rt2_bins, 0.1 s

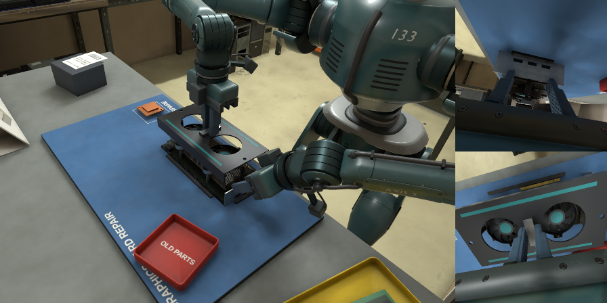R 417 -162 118, 0 0 -100, 7 100 0, 13. L 429 -29 60, -5 -70 -71, 100 -7 0, 55. Base. Camera 833 283 544, -57 -53 -63, -71 70 5

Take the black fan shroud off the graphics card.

0 128 128 128 128 128 128 254 128 128 128 128 128 128 128 128 128 128
